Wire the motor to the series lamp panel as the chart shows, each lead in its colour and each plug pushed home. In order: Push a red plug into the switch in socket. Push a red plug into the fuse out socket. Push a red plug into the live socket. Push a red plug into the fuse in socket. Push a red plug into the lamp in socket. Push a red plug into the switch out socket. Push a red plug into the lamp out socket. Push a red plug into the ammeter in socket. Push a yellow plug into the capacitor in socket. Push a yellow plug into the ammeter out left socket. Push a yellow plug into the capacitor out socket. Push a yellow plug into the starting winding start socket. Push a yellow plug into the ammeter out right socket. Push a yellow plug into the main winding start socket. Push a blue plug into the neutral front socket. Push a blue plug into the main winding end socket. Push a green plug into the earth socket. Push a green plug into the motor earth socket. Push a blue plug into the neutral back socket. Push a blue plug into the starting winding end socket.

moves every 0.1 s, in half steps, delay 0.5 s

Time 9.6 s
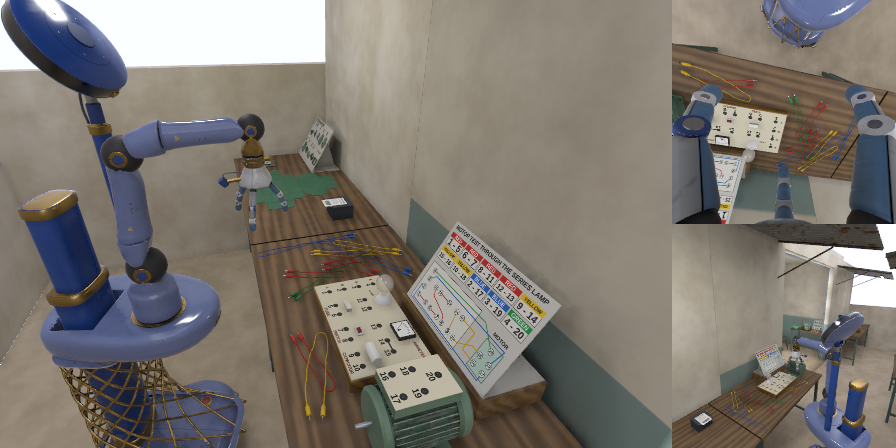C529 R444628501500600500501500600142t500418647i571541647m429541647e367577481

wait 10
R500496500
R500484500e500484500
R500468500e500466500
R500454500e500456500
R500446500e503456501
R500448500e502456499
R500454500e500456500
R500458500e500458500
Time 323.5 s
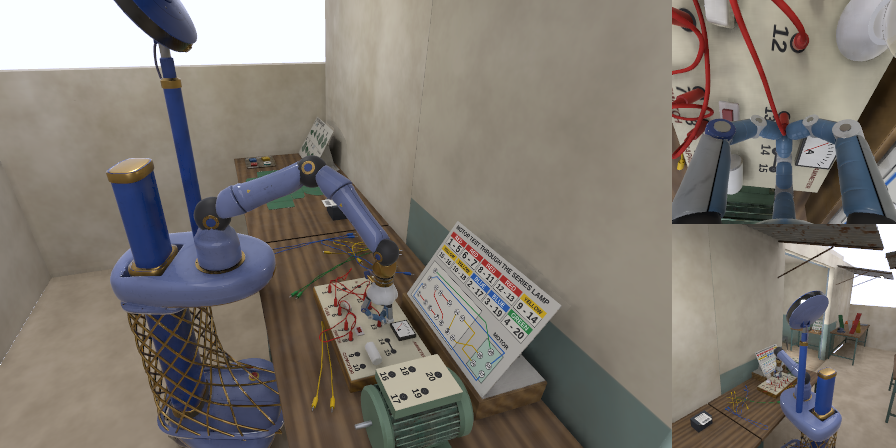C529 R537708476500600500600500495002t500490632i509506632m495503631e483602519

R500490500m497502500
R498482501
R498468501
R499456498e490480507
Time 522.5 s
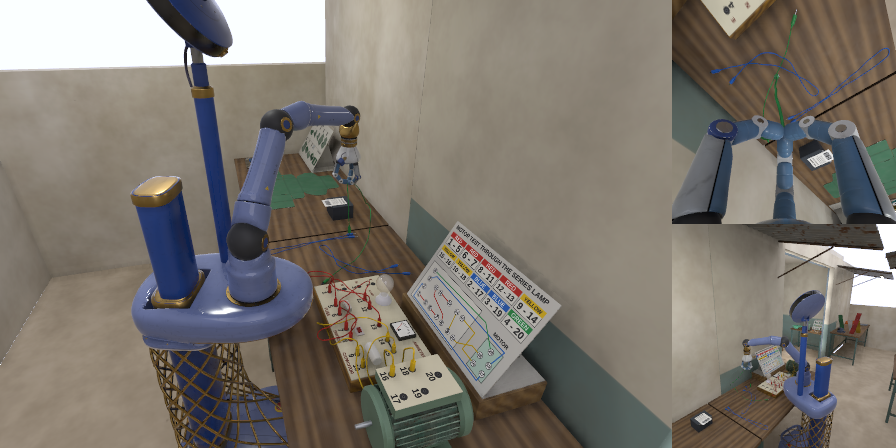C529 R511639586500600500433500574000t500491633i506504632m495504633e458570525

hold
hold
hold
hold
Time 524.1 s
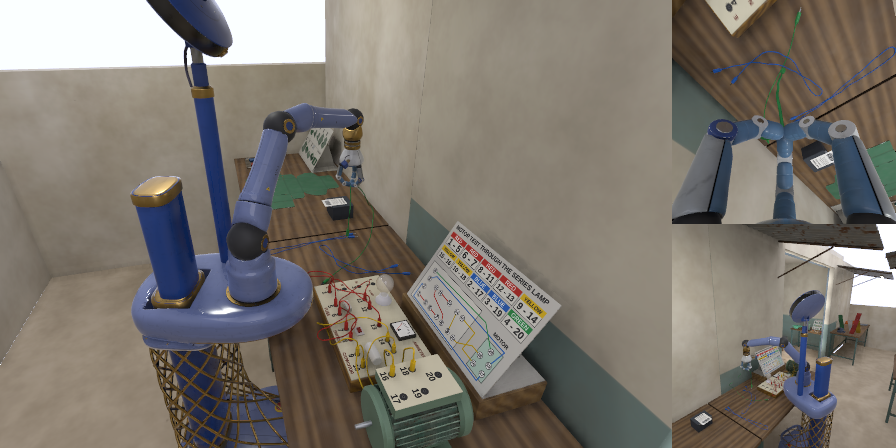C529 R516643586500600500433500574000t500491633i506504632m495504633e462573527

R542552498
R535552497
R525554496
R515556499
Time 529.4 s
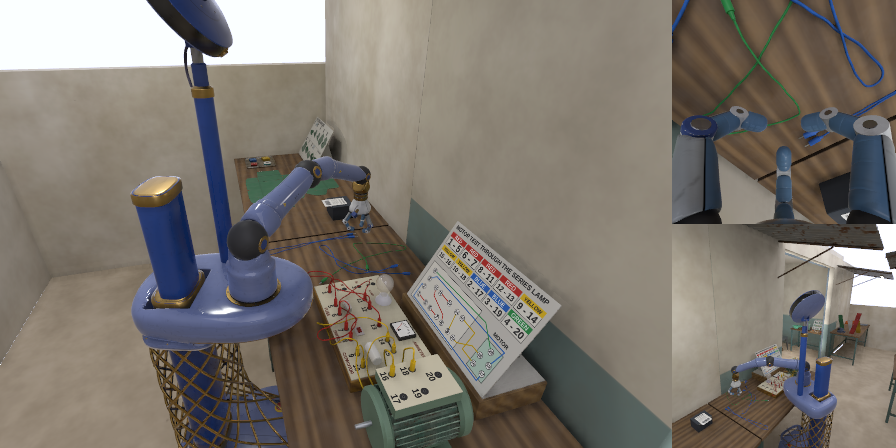C529 R525702610500600500433500574041t500471633i525514633m475514632e477616548

R523506479500504500500e504500498
R542512460500508500500t500505500i495497500m504498500
R560518443500510500500t500500499i497498498m502499499
R579524426500514500500t500505497i492495495m509495495
R588526419500516500500t500499500i499499500m501499500
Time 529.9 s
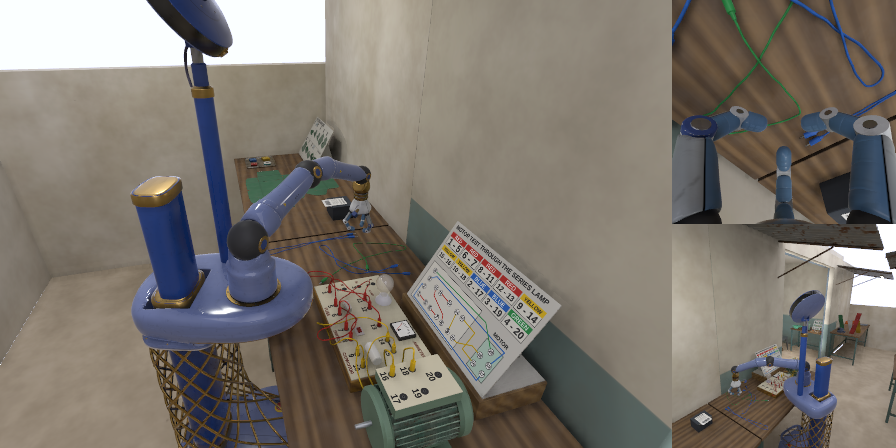C529 R526702609500600500433500574041t500472633i525514633m475514632e477616548

R591528415500516500500t500503499i494497498m506497498
R588528419500514500500t500499502i503502503m497502503
R574528431500512500500i503502502
R559526446499510498500
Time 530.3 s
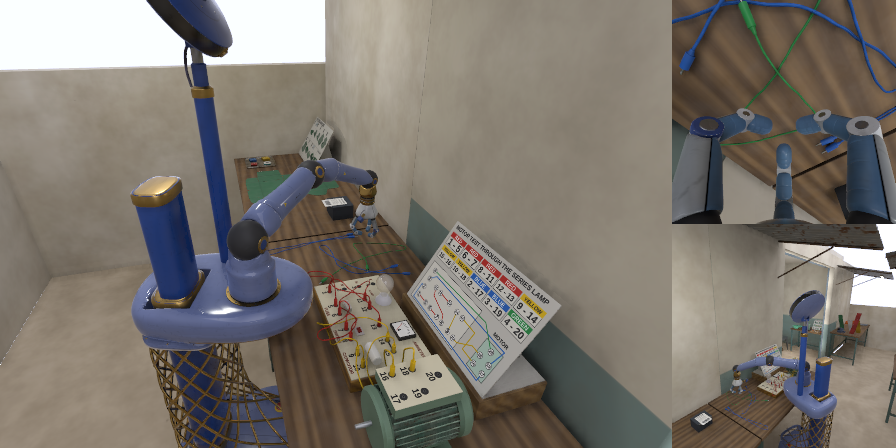C529 R536705600500600500438500578029t500477632i519511632m480512632e483616545

R536520465499508498500
R517514482
R508506494
R504502498
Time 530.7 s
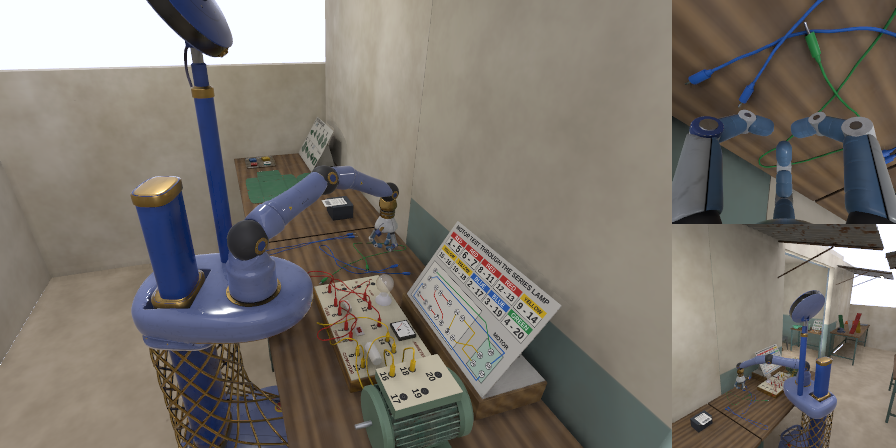C529 R553711584499600500446500584022t500479631i515509631m484509631e492618539

hold
hold
hold
R497508499500494500500
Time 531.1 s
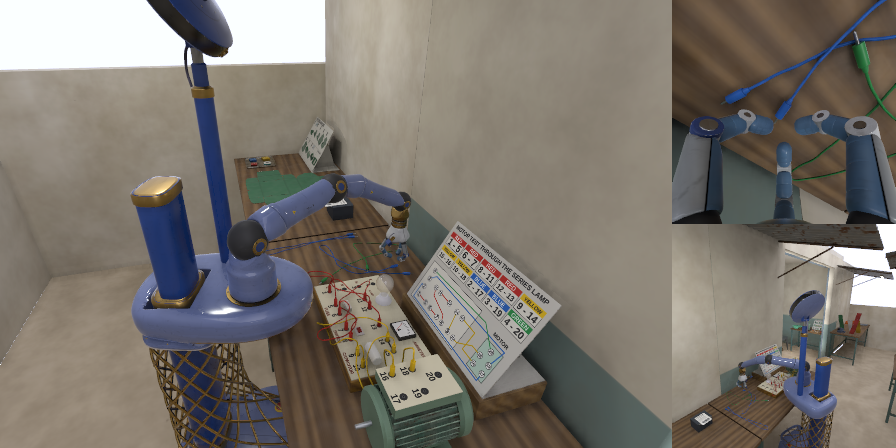C529 R562716576500600500451500587028t500478633i519511633m481511633e499623535

R492520498500488500500
R487534498500482500500
R486542499502480499500
R487540498502484499500e494514510
R492532498500490500500
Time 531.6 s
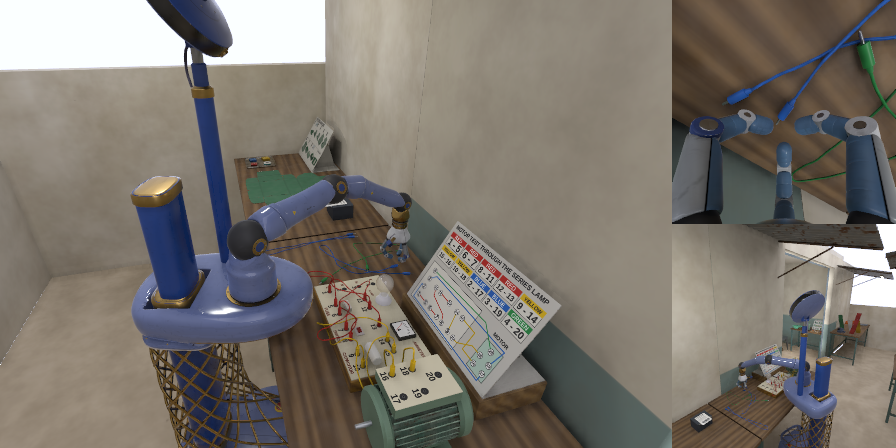C529 R562716576500600500451500587028t500478633i519511633m481511633e499623535

R496522500
R500516500500498500500
hold
R499510498
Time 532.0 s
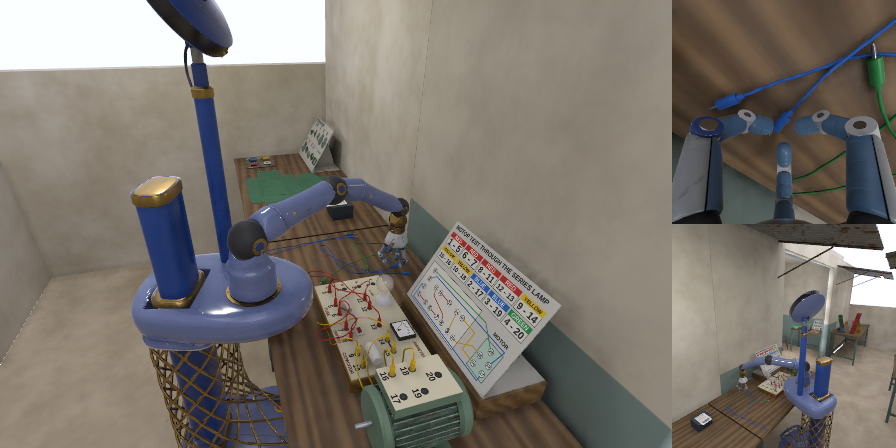C529 R560723575500600500439500580028t500478633i519511633m481511633e498626536

Ri501500501m500500501
Rt500499501
Rt500502501i499499501m501499501
R499506498t500508501i494496501m506496501
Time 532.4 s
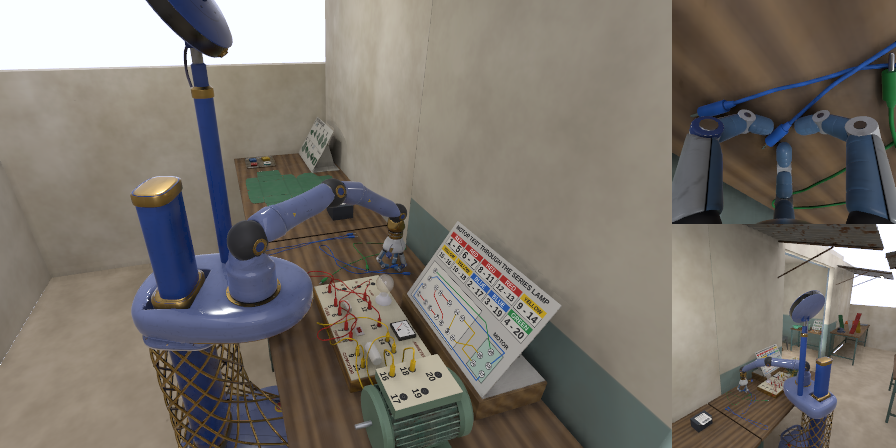C529 R559727575500600500437500577027t500479632i519511632m481511632e498628536

R499504498t500506501i495497501m505497501
Rt500506496i491495494m509494494
R498504501t500513491i482490486m518490486
Rt500517487i478487480m522487480
Rt500516489i483488485m517488484
Rt500514491i485489487m514489487
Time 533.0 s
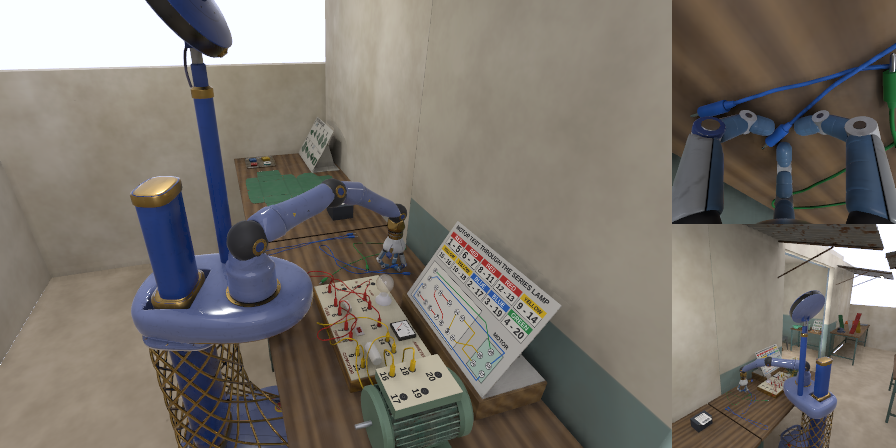C529 R559727575501600500437500577019t500483632i516509632m484509632e498627536

Rt500510494i489491491m510491491
R500498500m509491491
R500496500i490491491
R500488500m509491491
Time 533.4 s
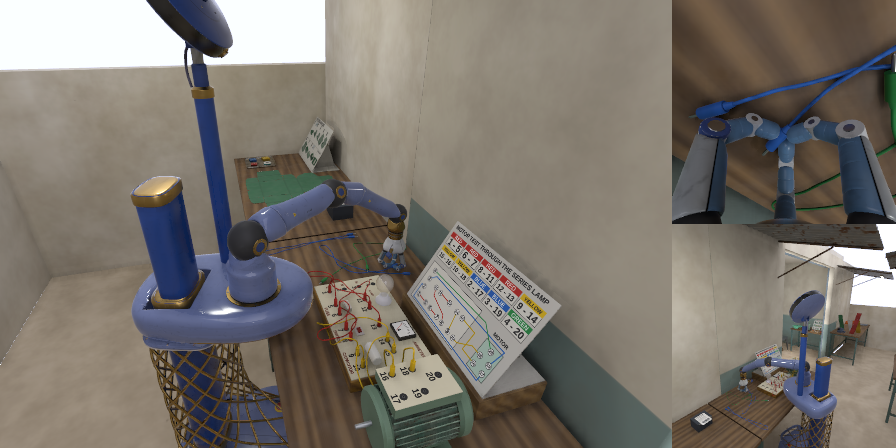C529 R559727575500600500437500578007t500487630i508507628m493508628e498628537

R499478498
R499456498
R500438500
R500440500
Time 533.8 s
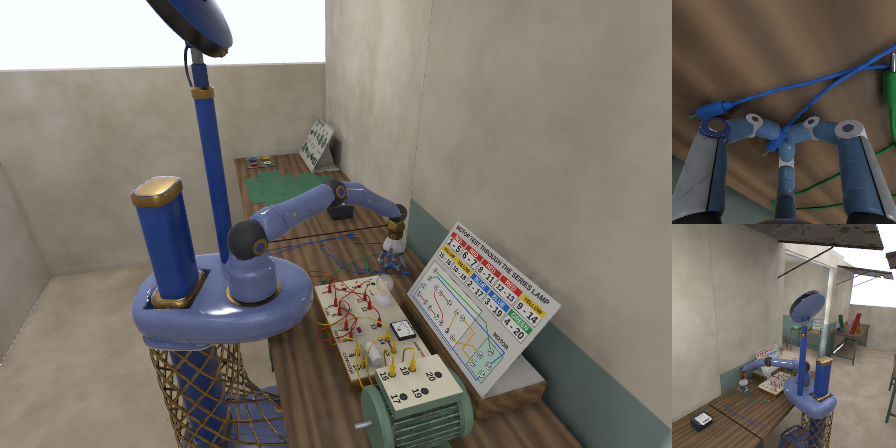C529 R559727575500600500437500578007t500487630i508507629m493508629e498628536

R502456499
R502476499
R500490500
hold
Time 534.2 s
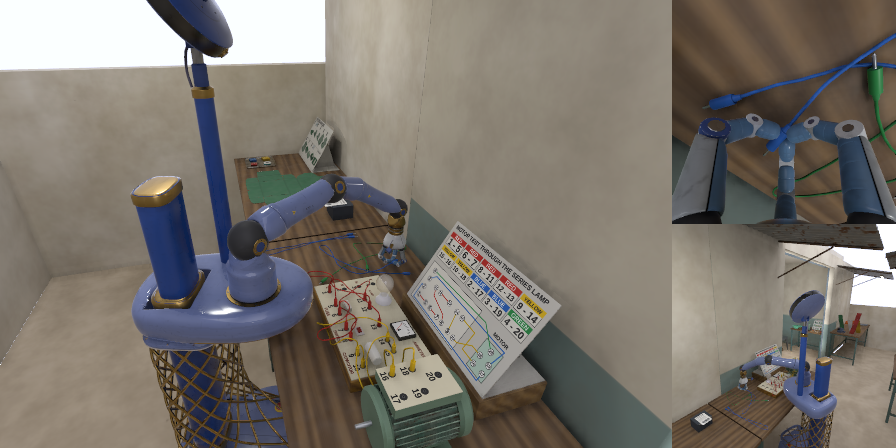C529 R559718575500600500437500578007t500487630i508507629m493508629e497621536

hold
R488494495500498500500
R476488490500496500500
R455474483500492500500
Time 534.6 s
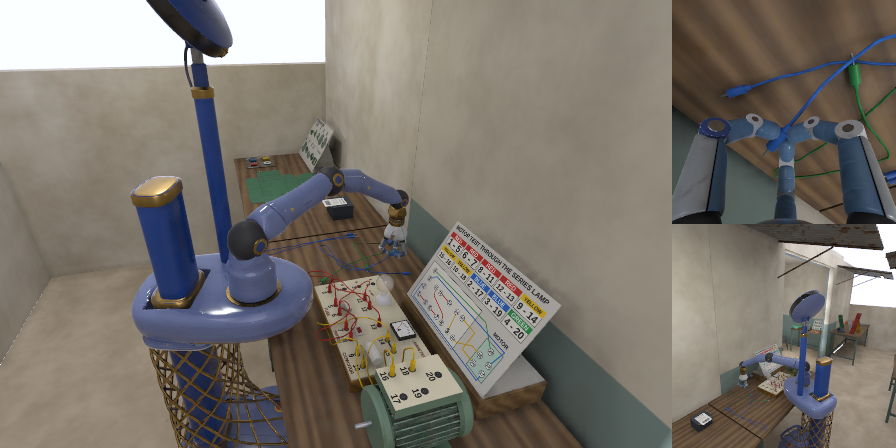C529 R559712575500600500437500578007t500487630i508507629m493508629e496617536

R433464477500488500500
R415454468500484500500e439402496
R404450465498482501500t500512492i488490489m511490489e433404488
R401448462498482501500t500514491i486489487m513489487e431406478
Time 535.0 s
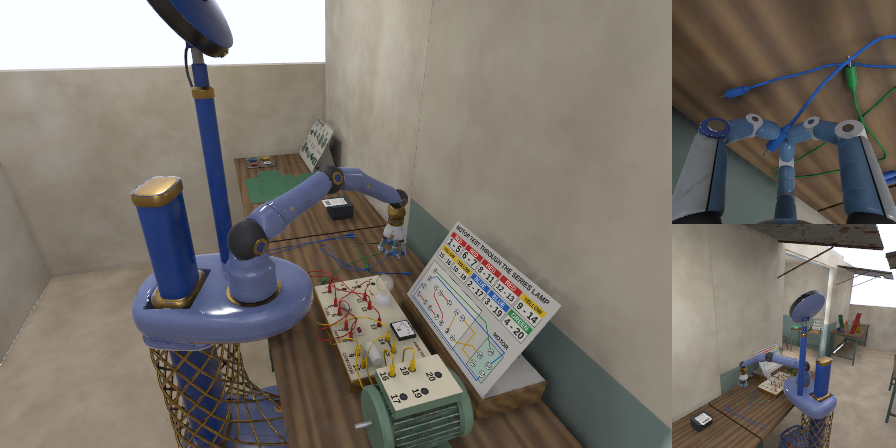C529 R557711574500600500436500577007t500487630i508507629m493508629e494613536

R398446462497482504500t500515490i485488485m514488485e434412470
R398446462497482504500e433418463
R401448462496482502500m514488486
R403450459498482501500
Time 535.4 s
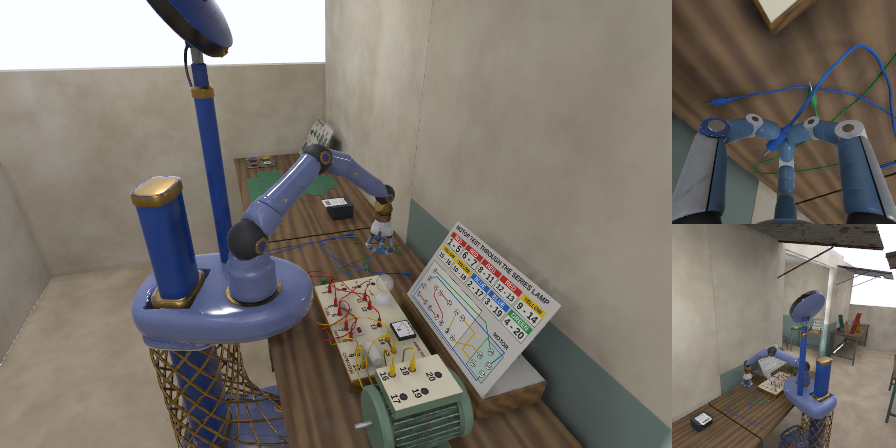C529 R540702568501600501428500569007t500487630i508507629m493508629e482593535

R408450454498482501500
R420456439496480502500t500514491i485489486m513488486
R435464426497480504500
R456476410496482505500
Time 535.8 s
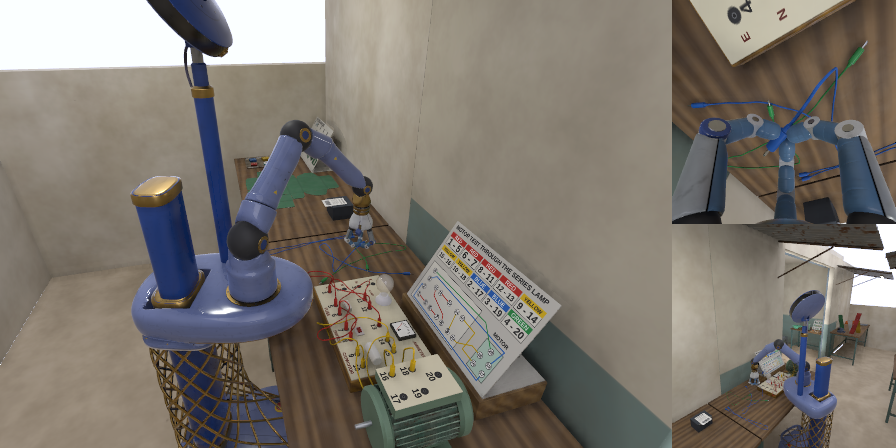C529 R519691560501600501419500559007t500487630i508507629m493508629e467575526

R474486400493484508500e486472444
R489494408483484516500t500513491i486489487m512489487
R503504421473484526500
R517514439462486539500
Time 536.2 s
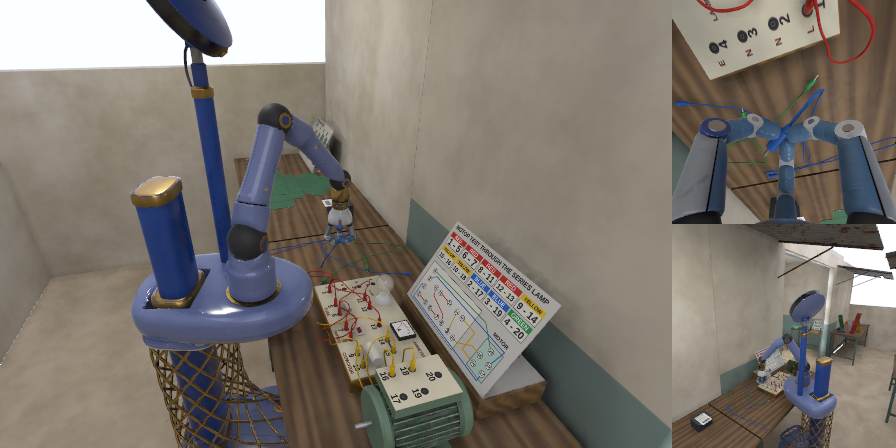C529 R501682547501600501412500547007t500487630i508507629m493508629e457562511

R525520453453488548500
R528532460450488551500
R529546464454490550500
R523566467458492545500e590630583
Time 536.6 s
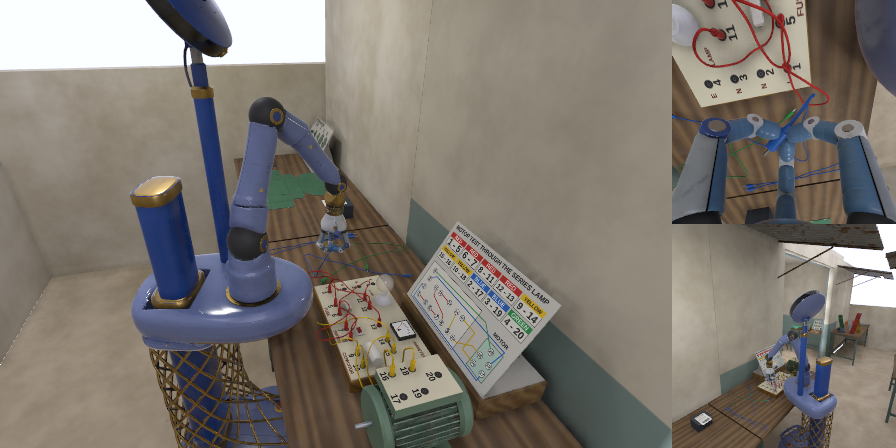C529 R498681528491599490407495536007t500487630i508507629m493508629e458559505

R519580472466494538500e579636567
R514580479475496529500t500511493i488491489m510490489e563622546
R509572484484498520500t500509495i491492492m507491492e546600527
R503548489490498512500t500511494i489491490m509490490
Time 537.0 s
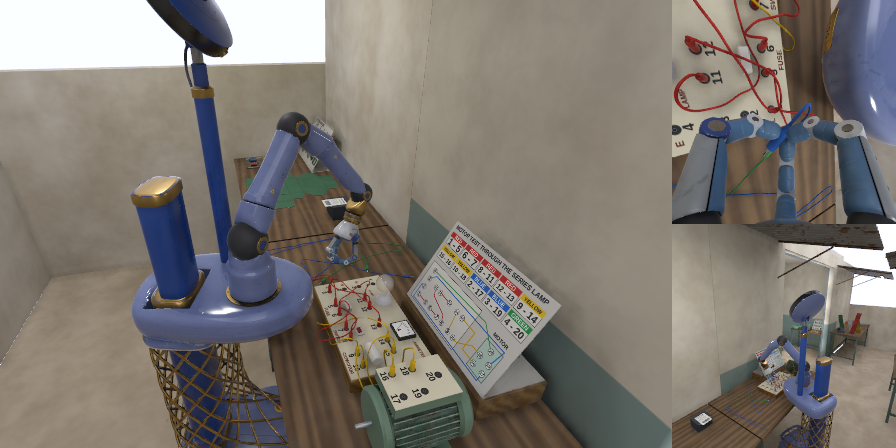C529 R503687518460581457410473533007t500487630i508507629m493508629e476577524

R500526496t500514492i486489488m513489488
R499510498i487490489m512489489
R500504500t500511494i490492492m508491492
Rm508491492
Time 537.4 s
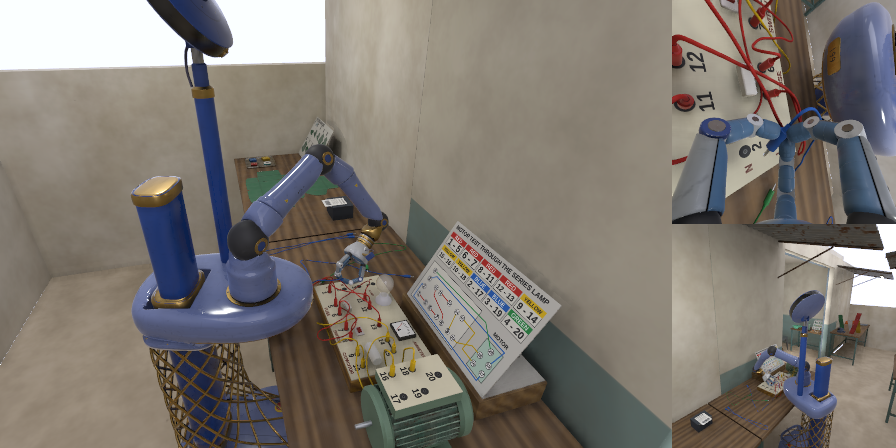C529 R505703513445559441416460538007t500487631i508507629m493508629e490603535

Rt500510495i491492493m508491493
R500500500500500500500m507492493
Ri492492493
Ri492492494m507492494
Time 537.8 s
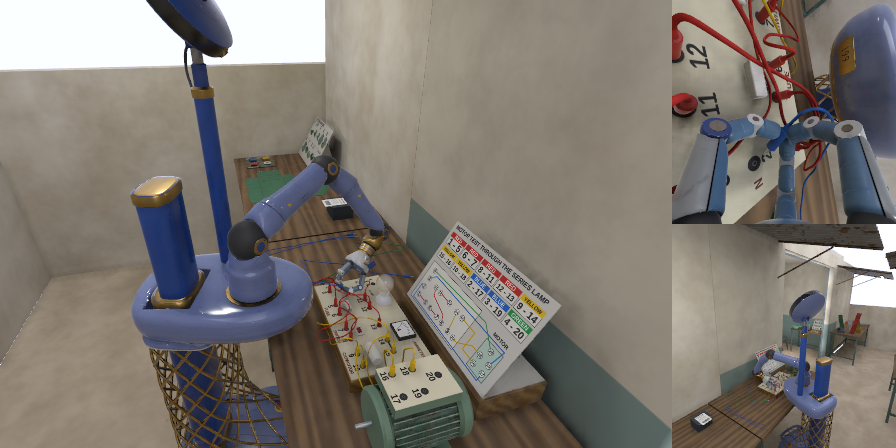C529 R505706512444557440417459538007t500487631i508508630m493508630e492607536

Rt500509495i493493494m506492494
R502500499
R507508510i494493495m505493495
R512516518t500508495
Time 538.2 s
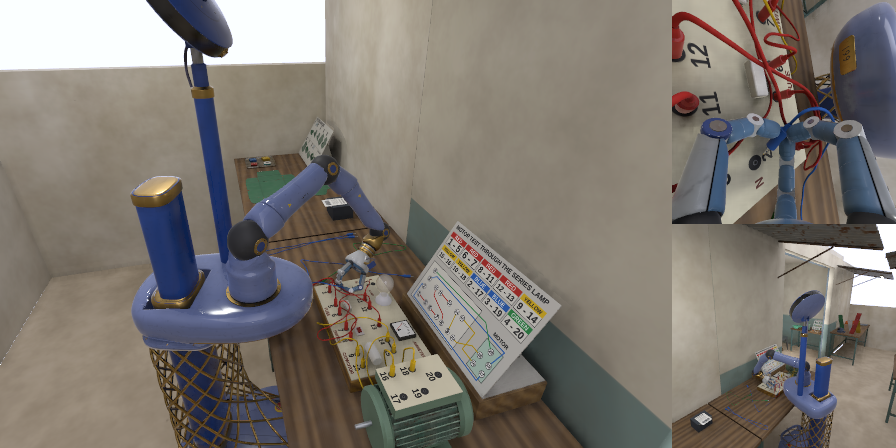C529 R505706512444557440417459538007t500487632i508508631m493508630e492607536

R508514514i494494495
R497510504t500508496
R493508499m504494496
R491508500i495494496
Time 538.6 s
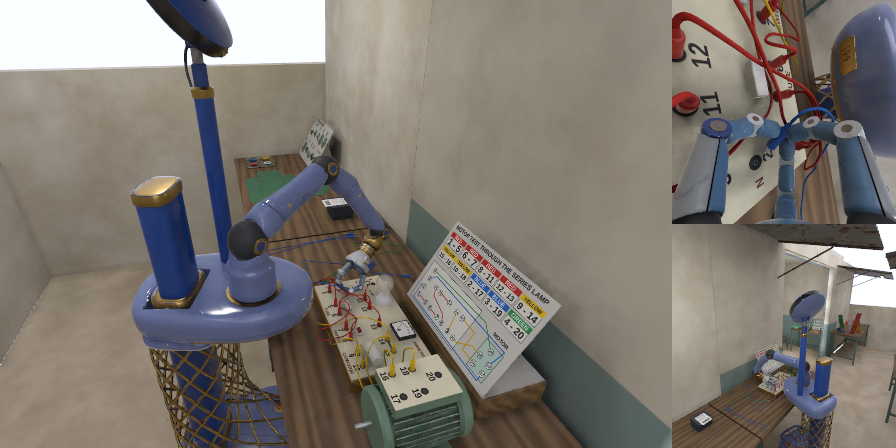C529 R506707513444557440417459538007t500487632i508508631m493508631e492607536

R494508501t500509495i493493494m505493495
R497506499m506492494
Rt500510494i491492493m507492494
R498504501
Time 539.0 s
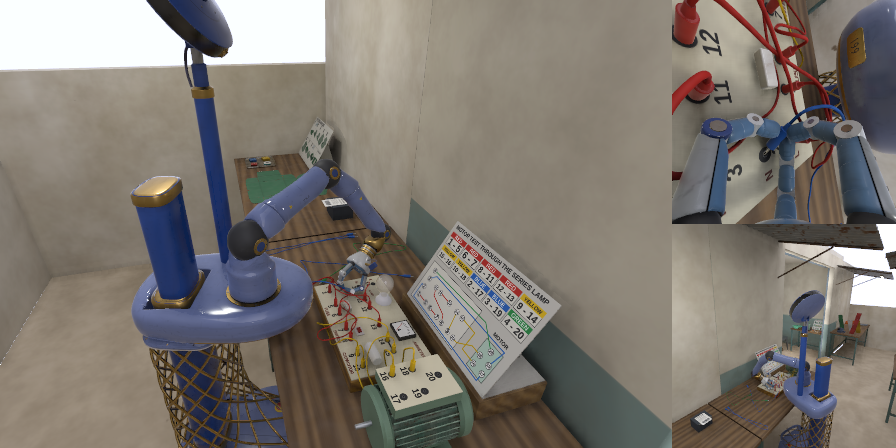C529 R506710515444557440417459538007t500487633i508508631m493508631e493611536

Ri492492493m506492494
hold
hold
R504502503
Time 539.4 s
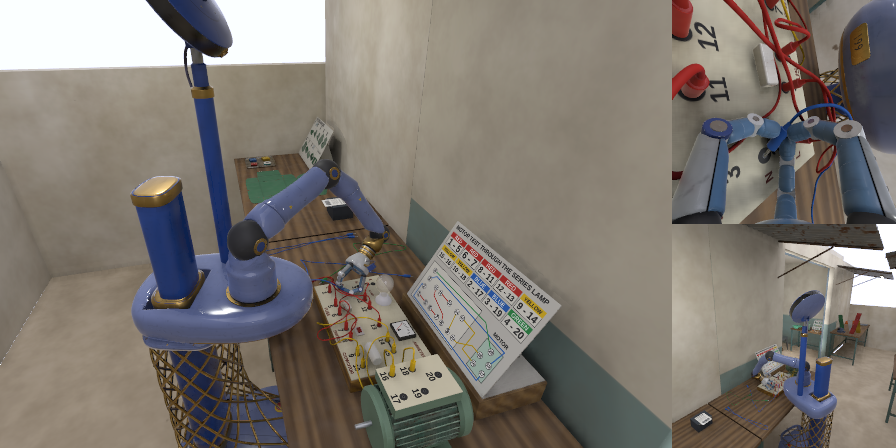C529 R506710515444558440417459538007t500487632i508508632m494508630e493611537

R506500503500498500500
R509498509499496498500
R512496514496496493500
R514496518495492482500t500509495i492493494m505492495
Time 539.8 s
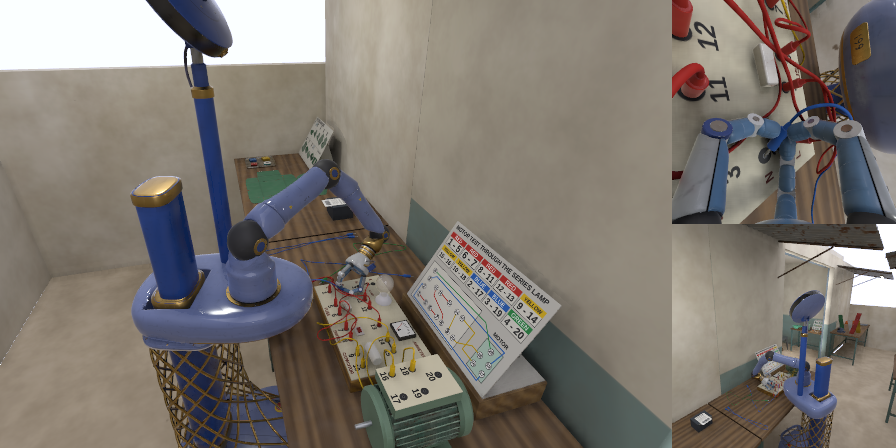C529 R506711515445558440417459538007t500487632i508508632m494508631e493611537

R512496518496488475500m504492495
R508496519505488468500t500508495i491493494
R501498515517488464500i492494494e440438511
R499498512527490461500t500508495i492494495m501492496
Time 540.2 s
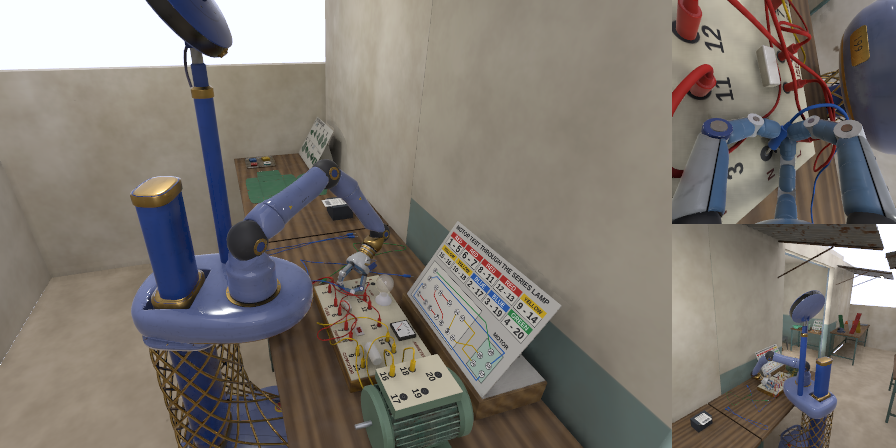C529 R507710516447558438415462537008t500487633i509507632m494509631e492611537

R497500511531492461500t500508496i493495496m500493497
R498500508535494463500
R497500506539494470500
R495500503543496475500
